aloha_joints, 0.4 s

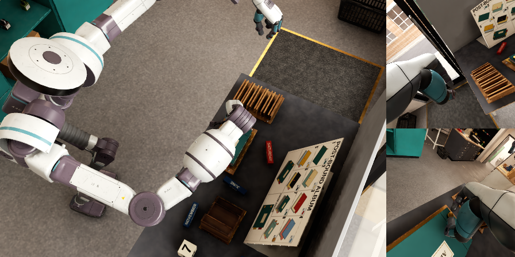R joints 119 16 -73 79 103 -74 -40, 762 164 908, 1 0 -100, -19 98 0, 9, tips 24 37 133, 26 79 135, 9 54 92. L joints -40 116 104 82 90 -80 5, 820 476 1123, -1 -1 -100, -97 26 0, 2, tips 21 -41 153, 24 -74 155, 9 -54 92. Torso joints 276. Base. Camera 845 -684 2372, -14 47 -87, 97 25 -1
[-0.705, 2.021, 1.819, 1.440, 1.574, -1.394, 0.081, 0.02, 0.021, -0.041, 0.153, 0.024, -0.074, 0.155, 0.009, -0.054, 0.092, 2.076, 0.272, -1.269, 1.385, 1.801, -1.300, -0.703, 0.08, 0.024, 0.037, 0.133, 0.026, 0.079, 0.135, 0.009, 0.054, 0.092, 0.276, 0.000, 0.000, 0.000]

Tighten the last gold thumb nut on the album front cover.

[-0.706, 2.022, 1.819, 1.438, 1.575, -1.394, 0.080, 0.02, 0.022, -0.041, 0.153, 0.024, -0.074, 0.155, 0.009, -0.054, 0.093, 2.043, 0.219, -1.204, 1.302, 1.825, -1.426, -0.857, 0.08, 0.024, 0.037, 0.133, 0.026, 0.079, 0.136, 0.009, 0.054, 0.092, 0.276, 0.000, 0.000, 0.000]
